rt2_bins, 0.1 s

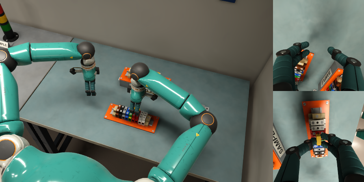R 496 -69 94, -5 1 -100, -100 0 5, 7, tips 0 -12 145, 12 13 146, -12 12 146. L 529 162 107, 0 0 -100, 94 33 0, 47, tips 0 32 145, 12 -32 147, -12 -31 147. Base. Camera -114 -260 1051, 58 19 -79, 33 -95 2

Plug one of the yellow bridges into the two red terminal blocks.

0 128 128 127 129 131 128 255 128 128 128 128 128 128 128 128 128 128 128 128 128 128 128 160 128 128 128 128 128 128 128 128 128 128 128 128
